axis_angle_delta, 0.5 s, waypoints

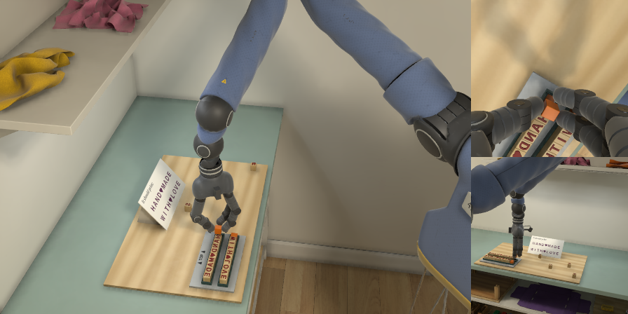R 540 -535 864, -6 4 -100, -99 10 6, 12, tips 0 -18 176, 15 13 176, -15 19 178. Base. Camera 1017 576 1920, -36 -74 -57, -90 43 1

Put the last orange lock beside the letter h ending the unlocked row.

position: 0.8 -1.2 0.0; rotation: -0.67 -0.74 0.00 8.1; gripper: 1.6; thumb: 0.0 -0.2 0.0; index: 0.0 0.4 0.1; middle: 0.0 0.1 0.0
base: 0.0 0.0 0.0
